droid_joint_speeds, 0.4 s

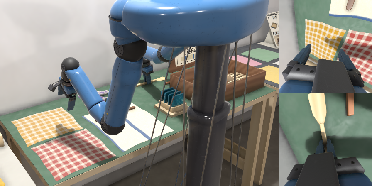R joints 26 46 36 -11 -77 82, 620 -523 816, 1 -21 -98, -96 26 -7, 13. L joints -3 12 118 4 -105 -97, 550 171 964, 42 -10 -90, -88 20 -43, 94. Torso joints 673. Base. Camera -681 1035 1678, 60 -68 -42, -75 -66 -1

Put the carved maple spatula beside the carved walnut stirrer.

[-0.01, -0.03, 0.11, 0.00, -0.07, -0.01, 0.90, 0.00, 0.00, 0.00, 0.00, 0.00, 0.00, 0.00, 0.000, 0.000, 0.000, 0.000]
